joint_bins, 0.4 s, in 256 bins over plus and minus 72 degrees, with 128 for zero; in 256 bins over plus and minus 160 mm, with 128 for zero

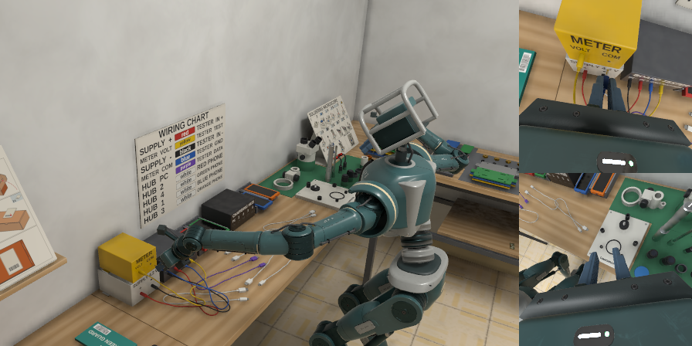R joints 116 119 -82 130 -64 82 -20, 292 -390 259, 54 39 -74, 59 -81 -1, 26. L joints 103 77 -113 63 -67 43 -25, 555 626 127, 66 -1 -75, -1 -100 0, 10. Torso joints 296. Base. Camera -373 1605 1087, 46 -78 -43, -85 -53 4

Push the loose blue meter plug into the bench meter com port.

128 128 128 128 128 128 128 60 127 125 128 124 129 128 127 0 128 128 128 128
